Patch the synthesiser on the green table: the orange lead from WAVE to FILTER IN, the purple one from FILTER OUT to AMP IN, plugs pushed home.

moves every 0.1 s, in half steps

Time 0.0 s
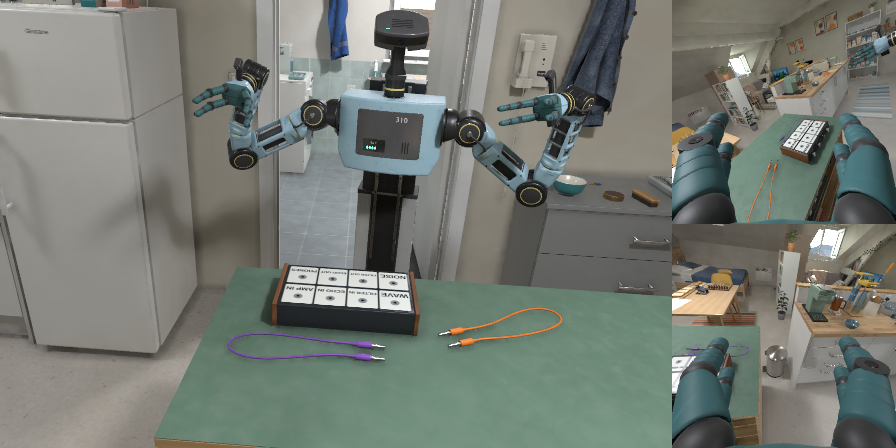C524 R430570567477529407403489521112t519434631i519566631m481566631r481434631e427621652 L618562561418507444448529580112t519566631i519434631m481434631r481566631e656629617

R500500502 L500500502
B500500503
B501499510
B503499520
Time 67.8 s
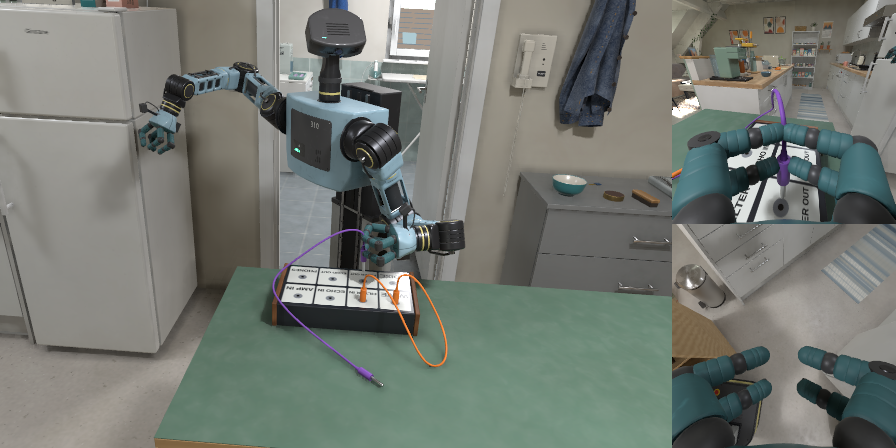C524 R361617626462584461428500570024t519480609i519520609m481520609r481480609e420571713 L516631509401510487487500599000t519505607i519495607m481489607r481511608e551649586

hold
L501510498
L501522498
L501528498e500498508
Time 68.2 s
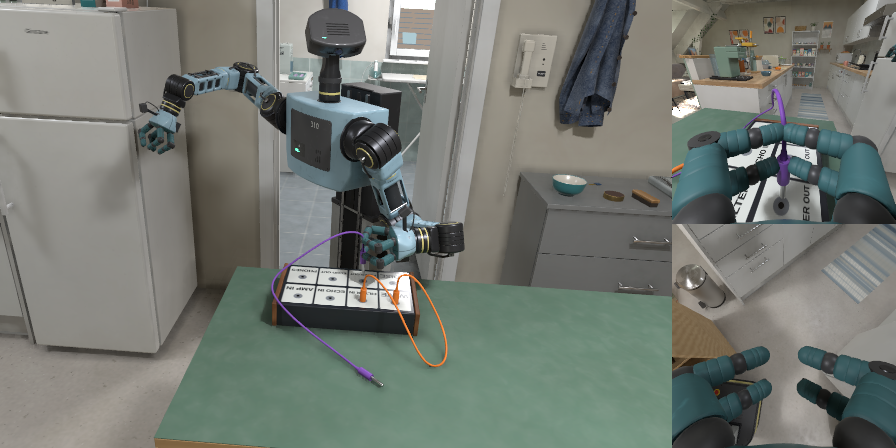C524 R361617626462584461428500570024t519480609i519520609m481520609r481480609e420571713 L516632509401510487487500599000t519505607i519495607m481489607r481511608e551649586

L501530498e506494510
L502526499e513490512
L502520499e516490511
L504516499
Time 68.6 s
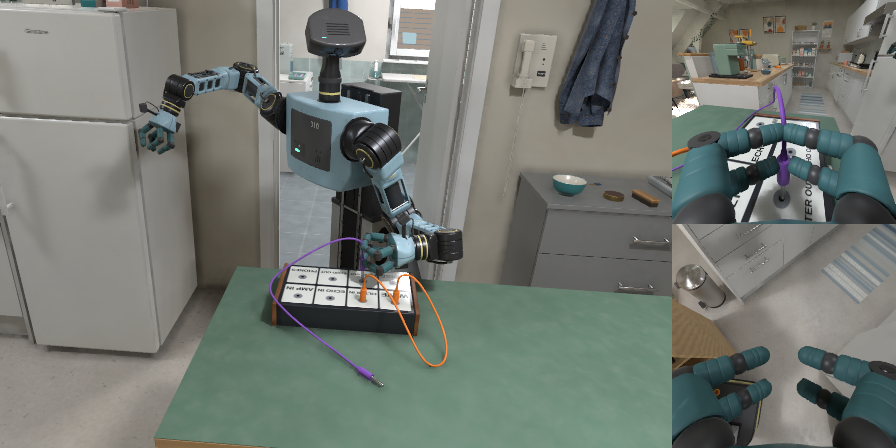C524 R361617626462584461428500570024t519480609i519520609m481520609r481480609e420571713 L516637508401509487487500599000t519505607i519495607m481489607r481511608e552647588

L504514499
L504510499
hold
hold
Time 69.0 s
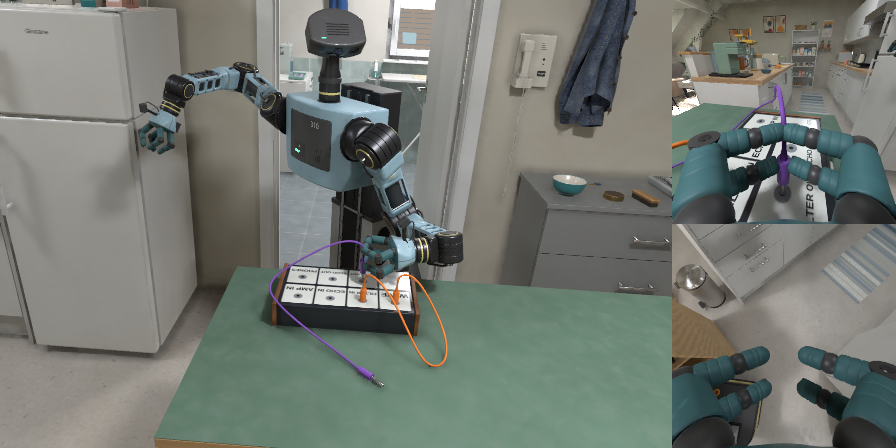C524 R361617626462584461428500570024t519480609i519520609m481520609r481480609e420571713 L516638508401510487487500599000t519505607i519495607m481489607r481511608e553647588

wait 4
L502502499
hold
hold
hold
L502508499
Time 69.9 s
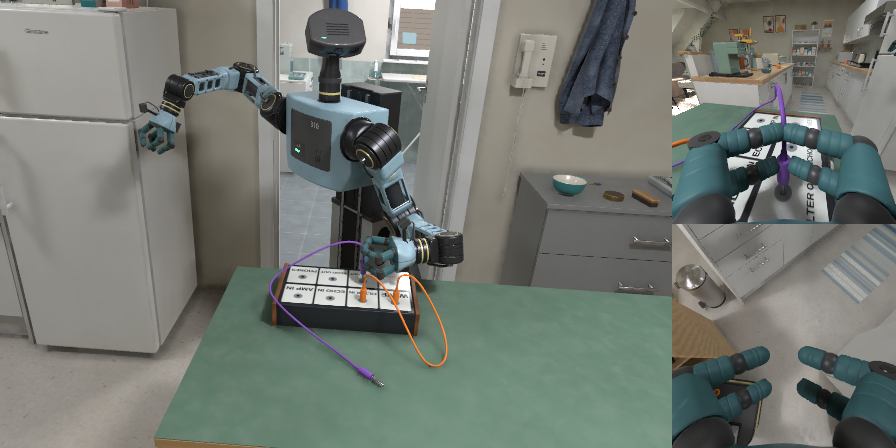C524 R361617626462584461428500570024t519480609i519520609m481520609r481480609e420571713 L516639508401510487487500599000t519505607i519495607m481489607r481511608e553647588

L505514497
L507522498
L507528498
L505532497
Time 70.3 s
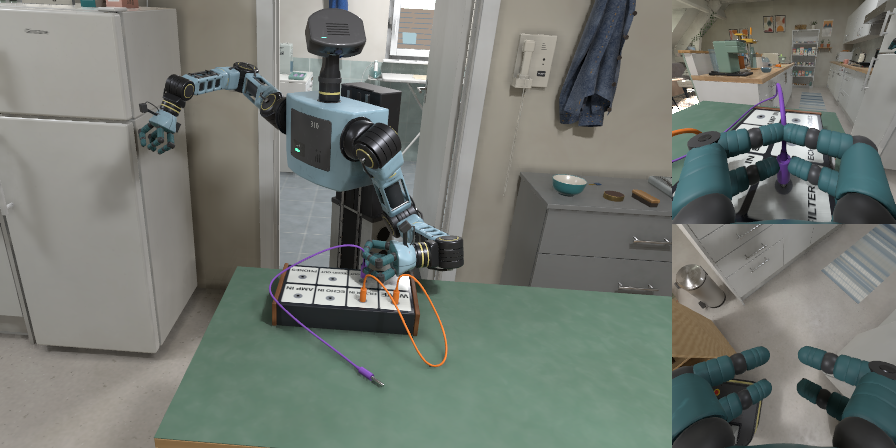C524 R361617626462584460428501570024t519480609i519520609m481520609r481480609e420571713 L517642508401509487487500599000t519505607i519495607m481489607r481511608e553647588

L505534497
L503538497
L503534497
L503526497
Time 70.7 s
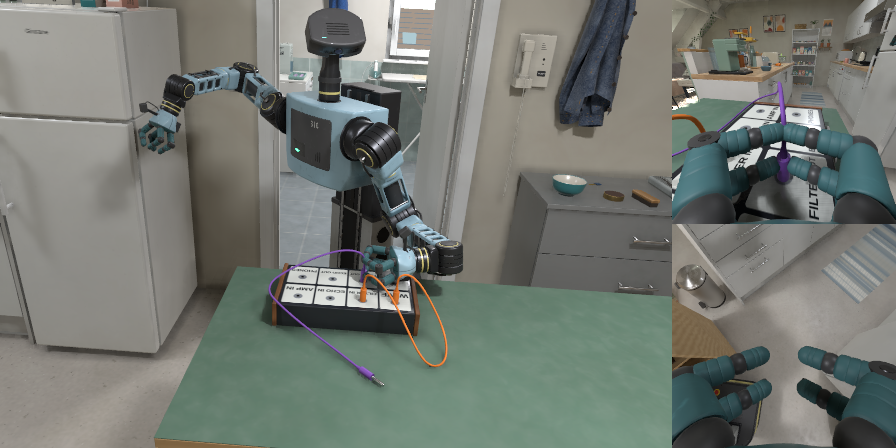C524 R361617626462584460428501570024t519480609i519520609m481520609r481480609e420571713 L517645508401510487487500599000t519505607i519495607m481489607r481510607e552647588

hold
Li500515486m500515488r500486488
Lm500516487r500485487
Li500516486
hold
L499520496
L499524496e502496507
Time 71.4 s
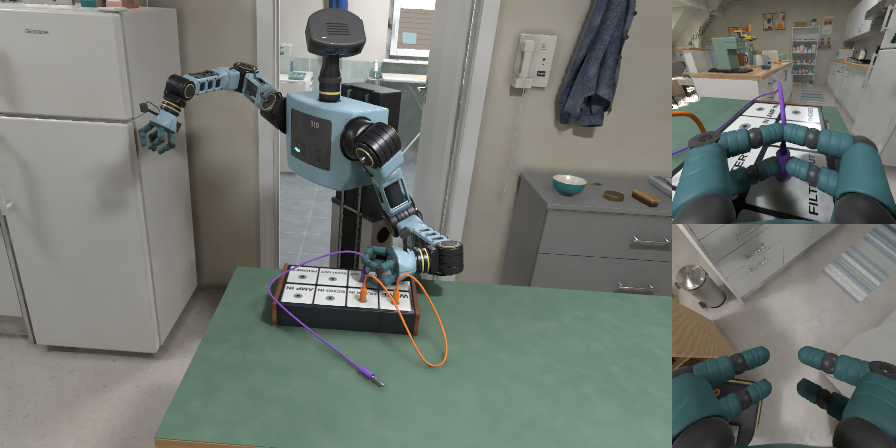C524 R361617626462584460428501570024t519480609i519520609m481520609r481480609e420571713 L517646508401510487487501599000t519505607i519495607m481489607r481510607e553647588

Le504496507
L499524496
hold
hold
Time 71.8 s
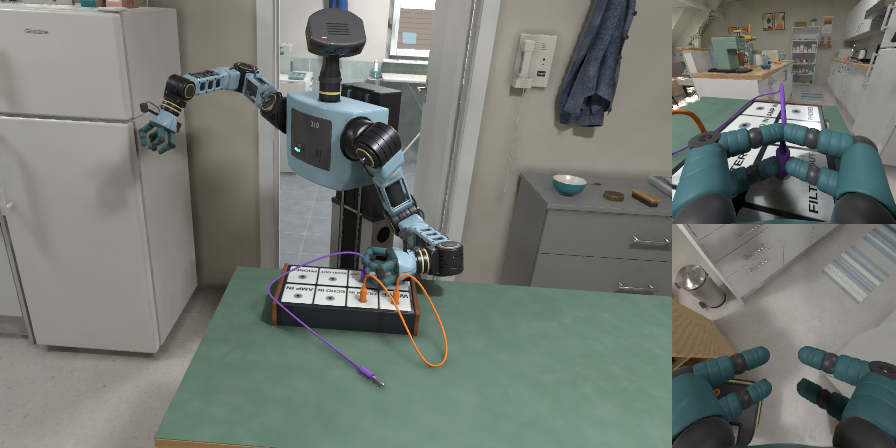C524 R361617626462584460428501570024t519480609i519520609m481520609r481480609e420571713 L518646508401511487487501599000t519505607i519495607m481489607r481510607e554647588

hold
hold
L498508493
L498496493
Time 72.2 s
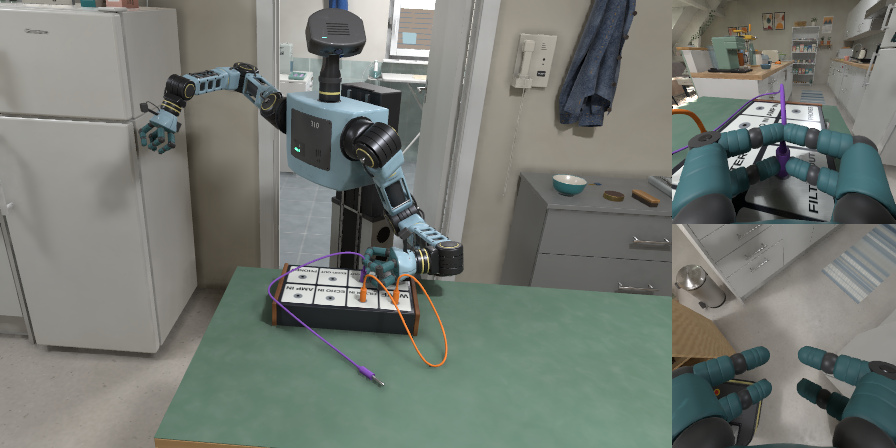C524 R361617626462584460428501570024t519480609i519520609m481520609r481480609e420571713 L518646508401511487487501599000t519505607i519495607m481489607r481510607e554647588

L497494495
hold
Li500516485
hold
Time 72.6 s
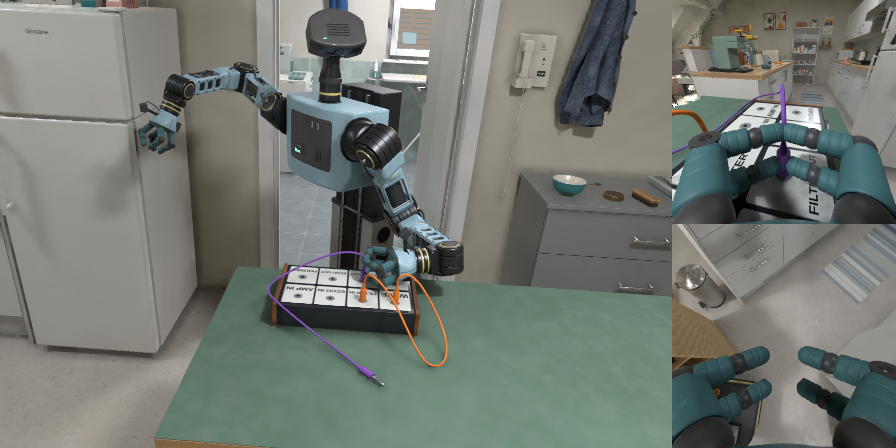C524 R361617626462584461428500570024t519480609i519520609m481520609r481480609e420571713 L518646508401510487487499599000t519505607i519495608m481490607r481510607e554647589

hold
Lt500491493i500513487m500514488r500486488
Lt500500498i500503495m500506495r500494495
Lt500511501i500491500m500495500r500505500
Lt500512502i500486502m500491502r500510502
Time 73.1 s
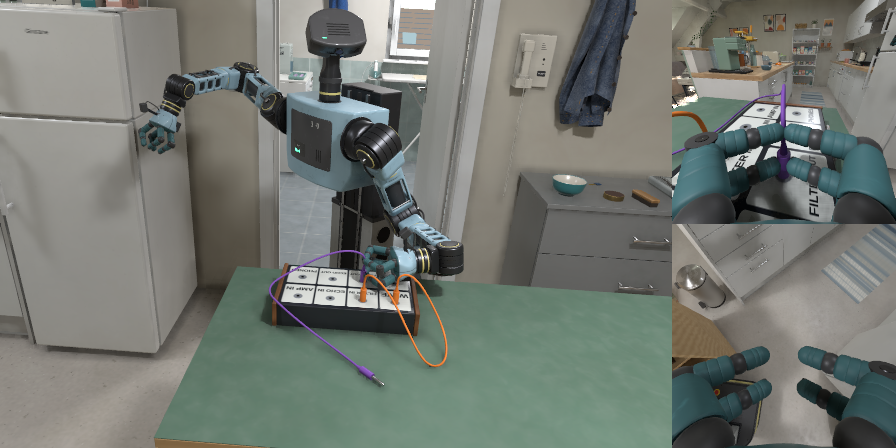C524 R361617626462584461428500570024t519480609i519520609m481520609r481480609e420571713 L518645508401510487487500599003t519510607i519491607m481488606r481511606e554646589

Lt500515503i500485502m500489503r500511503
Lt500508502i500490502r500510503
Lt500503500i500496500m500497501r500504501
Lr500500501
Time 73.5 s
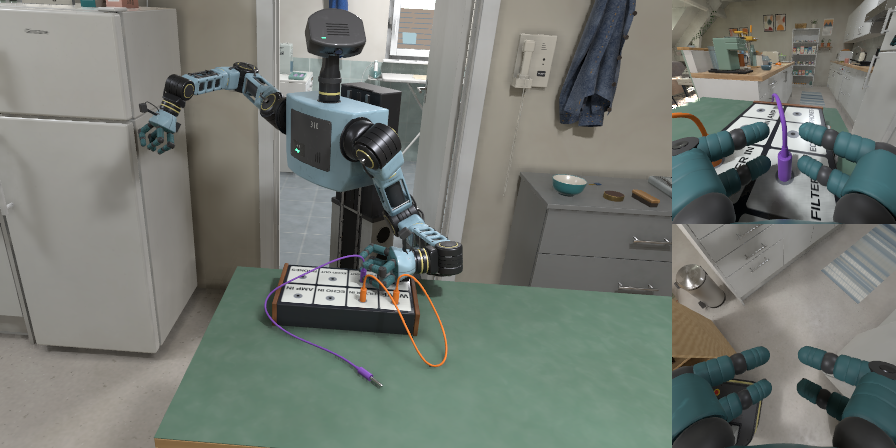C524 R361617626462584461428500570024t519480609i519520609m481520609r481480609e421571713 L517645508401510487487500599025t519520609i519480609m481480609r481521609e554647589

Lt500499500i500501500r500498500
hold
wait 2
L515498500
L528496504
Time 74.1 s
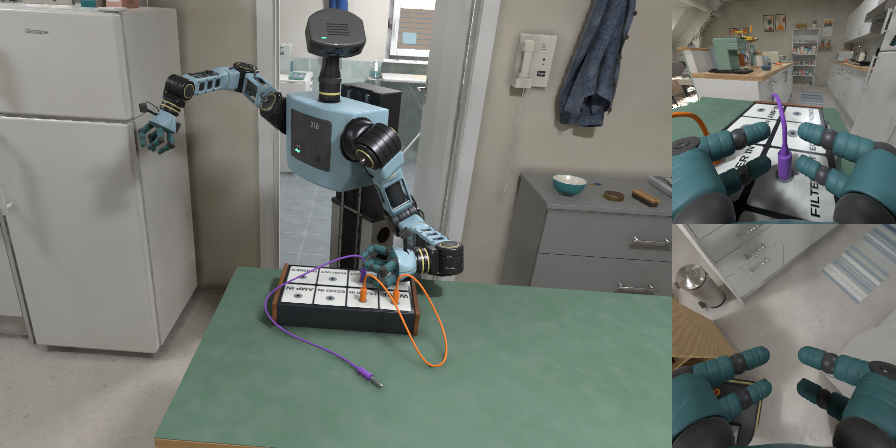C524 R361617626462584461428500570024t519480609i519520609m481520609r481480609e420571713 L518645508401510487487500599023t519519609i519481609m481480609r481519609e554647589

L546494507
L558492508
L568492509
L572488510e541478501
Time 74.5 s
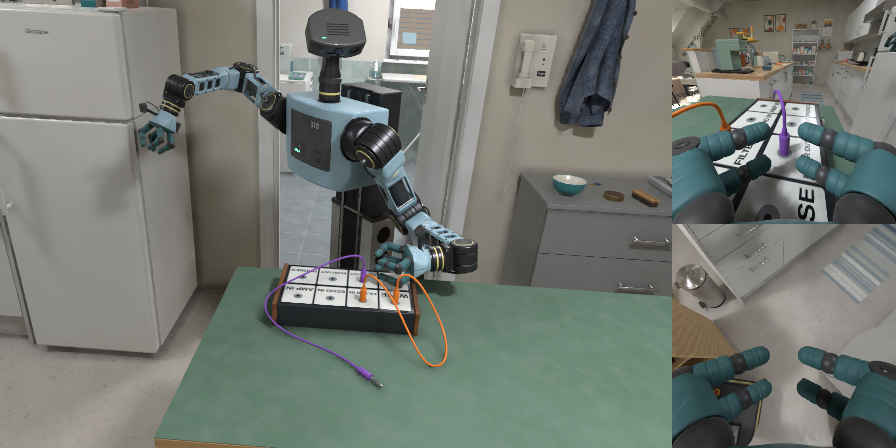C524 R361617626462584461428500570024t519480609i519520609m481520609r481480609e420571713 L528644509401510487487500599023t519519609i519481609m481480609r481519609e558645589

L566476508e553468504
L558460508e550466506
L542444505
L530434504
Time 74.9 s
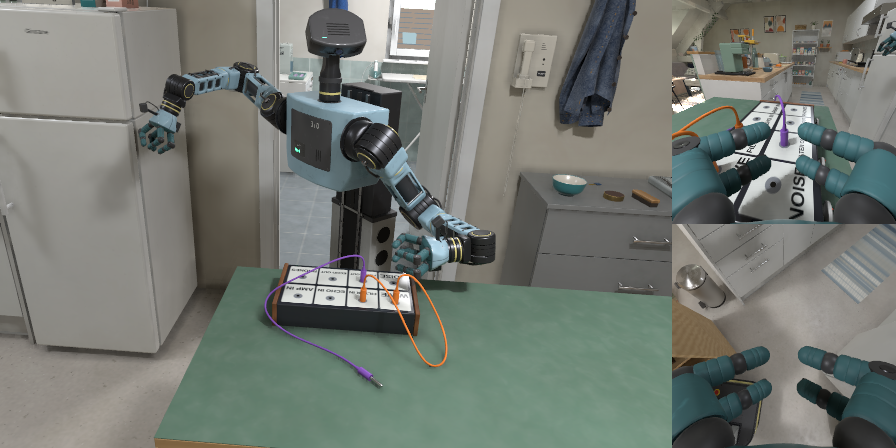C524 R361617626462584461428500570024t519480609i519520609m481520609r481480609e420571713 L537637510401510487487500599023t519519609i519481609m481480609r481519609e565640589

L518426501
L512424501
L508426500
L506432502e513496489
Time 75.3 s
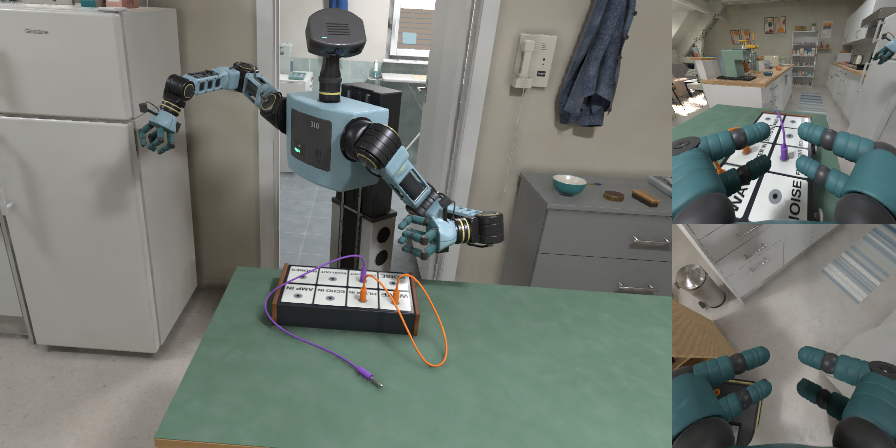C524 R361617626462584461428500570024t519480609i519520609m481520609r481480609e420571713 L539625511401510487487500599023t519519609i519481609m481480609r481519609e570637588

L504442501e510500488
L502452501e508500488
L500468500
hold
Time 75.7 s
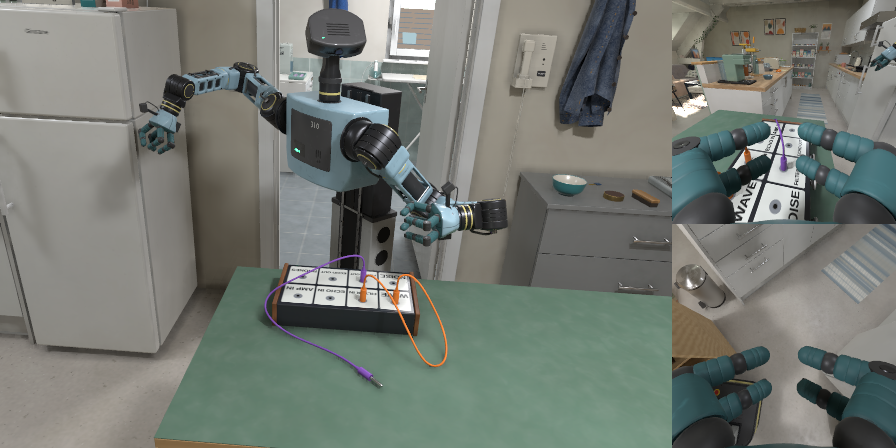C524 R361617626462584461428500570024t519480609i519520609m481520609r481480609e420571713 L539618511401510487487500599023t519519609i519481609m481480609r481519609e572636587

hold
hold
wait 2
R500492500e500492500 L502494499e500492500
R500480500e500480500 L502480499e500480500
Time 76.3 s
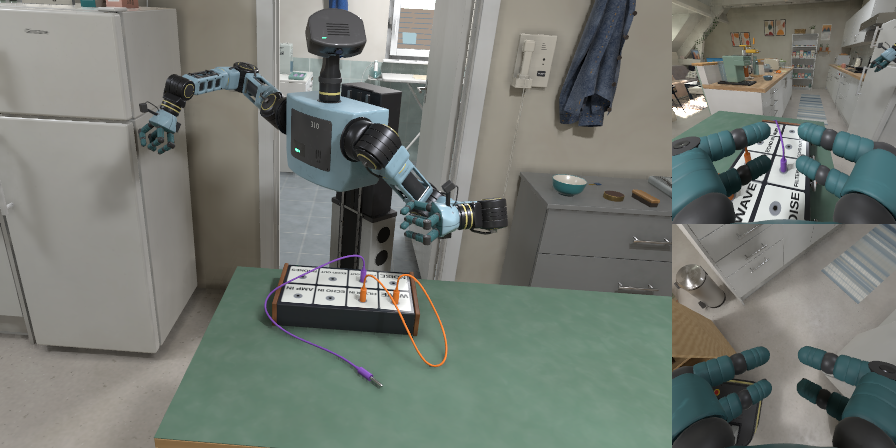C524 R361617626462584461428500570024t519480609i519520609m481520609r481480609e420571713 L539617511401510487487500599023t519519609i519481609m481480609r481519609e572636586

R500464500e500464500 L501464498e500464500
R501450498e500452500 L500450500e500452500
R501436498e500446500 L500436500e504444499
R502436501e500446500 L500438500e502444499
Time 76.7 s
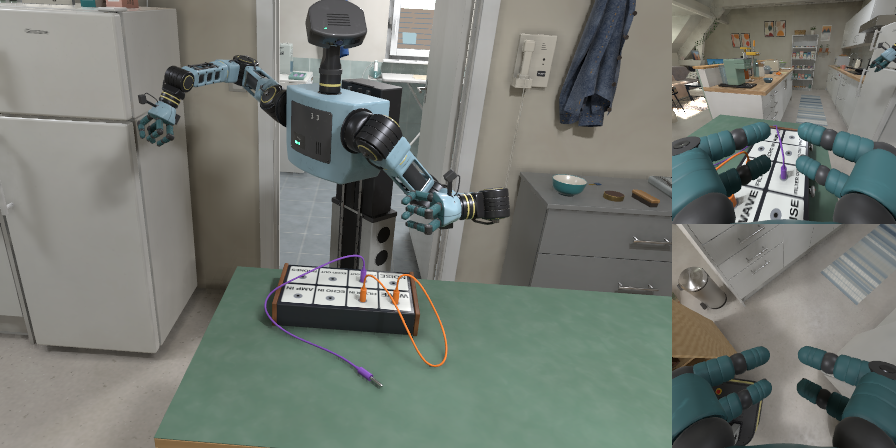C524 R361611626462584461428500570024t519480609i519520609m481520609r481480609e420564713 L539611511401510487487500599023t519519609i519481609m481480609r481519609e572629586

R502438501e500446500 L500438500e502444499
R500442500e500446500 L500442500e500444500
R500444500e500444500 L502444501e500444500
R500446500e500444500 L502446501e500444500
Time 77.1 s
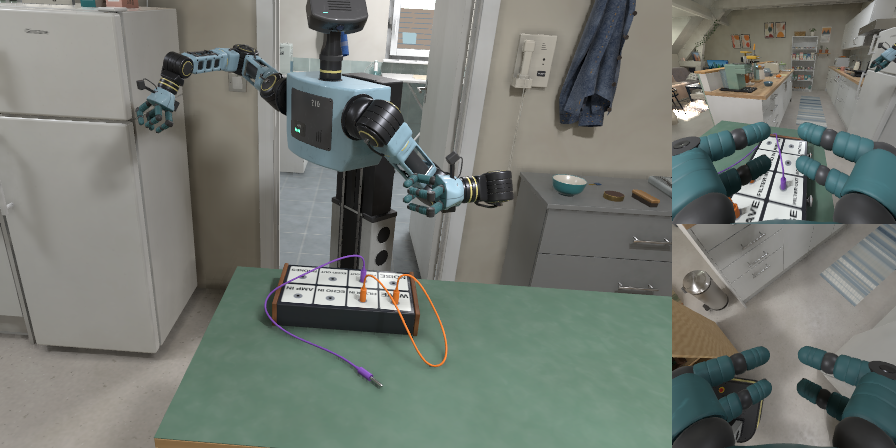C524 R361599626462584461428500570024t519480609i519520609m481520609r481480609e420555713 L539599511401510487487500599023t519519609i519481609m481480609r481519609e572620586

R501444498e500446500 L501446498e500446500
R501446498e500446500 L501448498e500446500
R501448498e500446500 L501448498e500446500
R500446500e500446500 L500446500e500446500
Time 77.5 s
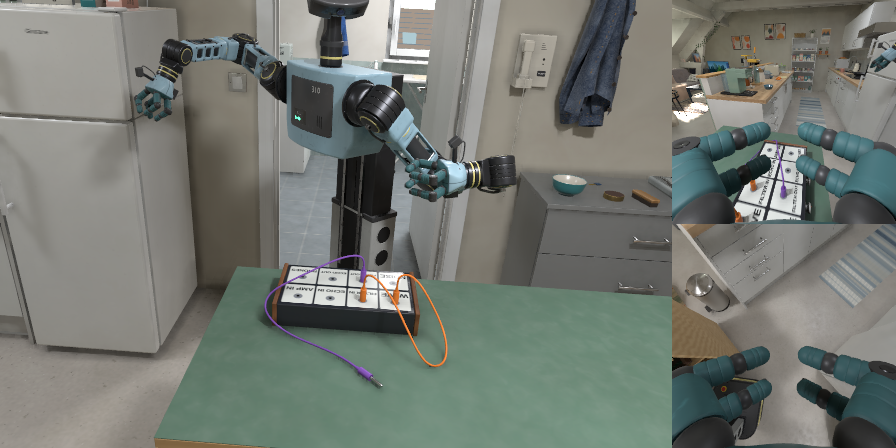C524 R361590625462584461428500570024t519480609i519520609m481520609r481480609e420546713 L539590511401510487487500599023t519519609i519481609m481480609r481519609e572611586

R502448501e500446500 L500448500e498446499
R502454501e502444501 L500454500e495448503
R500468500e500454500 L502468501e495458503
R500482500
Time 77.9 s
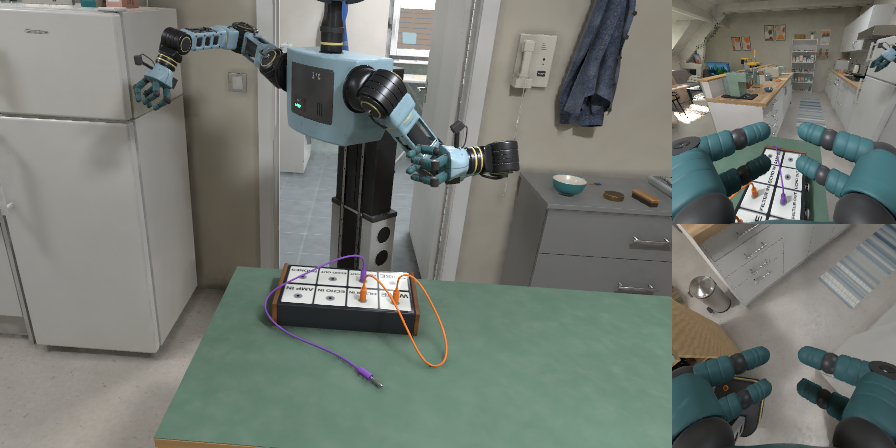C524 R361583626462584461428500570024t519480609i519520609m481520609r481480609e420538713 L539583511401510487487500599023t519519609i519481609m481480609r481519609e572603586

hold
hold
hold
L490508493496502493500m500501500
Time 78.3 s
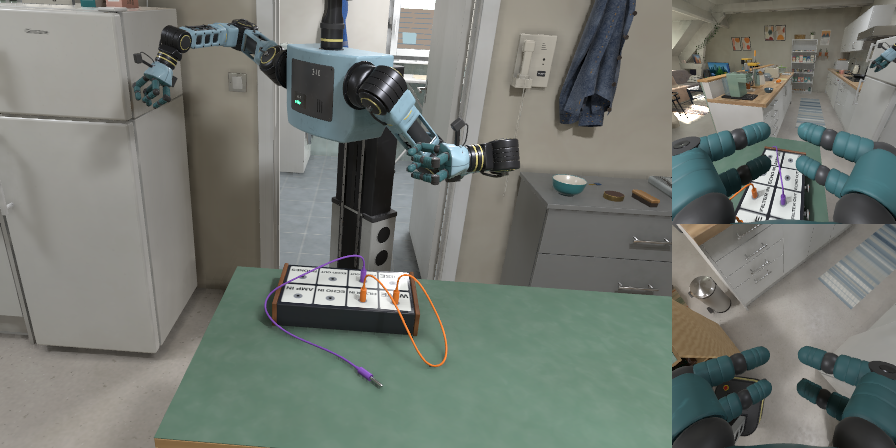C524 R361582626462584461428500570024t519480609i519520609m481520609r481480609e420536713 L539582511401510487487500599023t519519609i519481609m481480609r481519609e572601586

L477520487492502485500
L465532478489504474500
L456540471484506467500
L454548464482508462500
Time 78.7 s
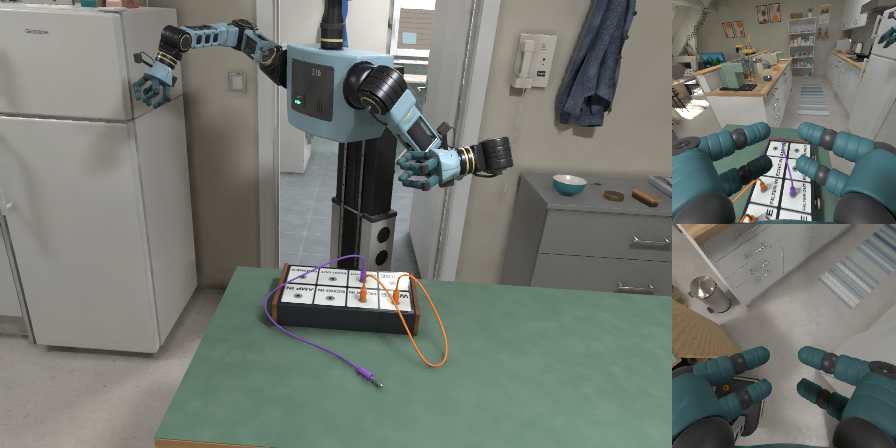C524 R361582626462584461428500570024t519480609i519520609m481520609r481480609e421536713 L534587508403520488490507599023t519519609i519481609m481481609r481519609e572602584

L453552460480508459500
L454554456479506457500
L457554455479506457500
L461552452477506456500
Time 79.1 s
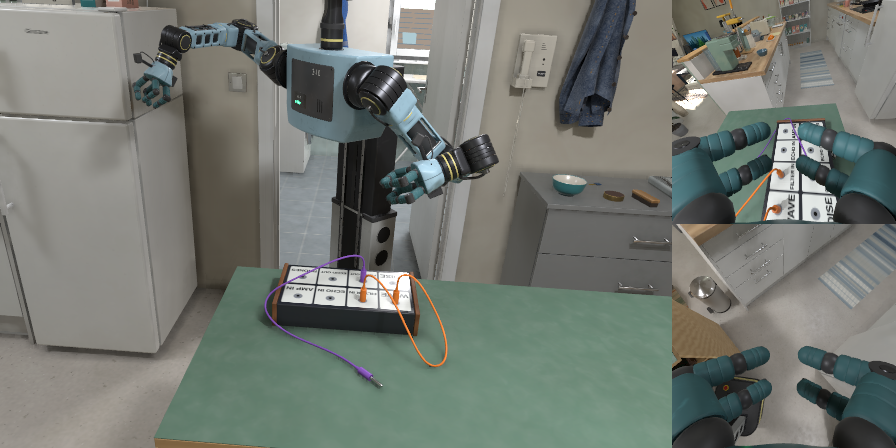C524 R361582626462584461428500570024t519480609i519520609m481520609r481480609e421536713 L526597500411543489499521598023t519519609i519481609m481481609r481519609e575602578

L466552449477508456500
L469550448477508454500
L472548444477508454500
L476546444477506454500
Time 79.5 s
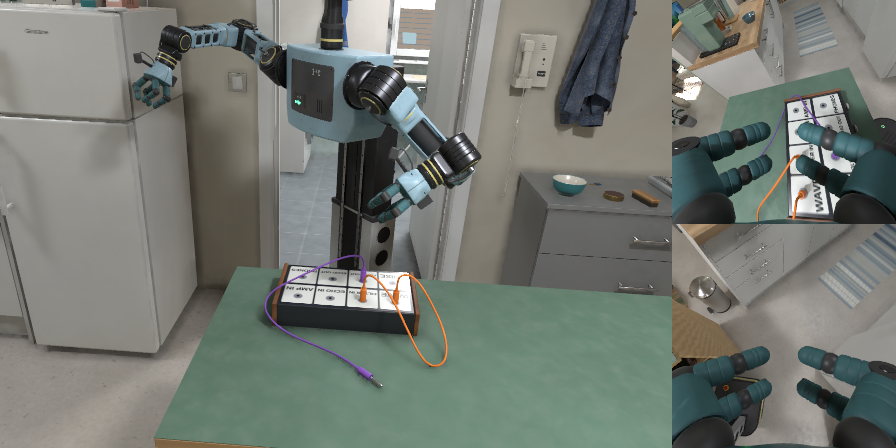C524 R361582626462584461428500570024t519480609i519520609m481520609r481480609e421536713 L521605492421560487509531595023t519519609i519481609m481481609r481519609e578600569

L479546440477506456500
L482544439477506456500
L485542436477506456500
L487538434477506456500
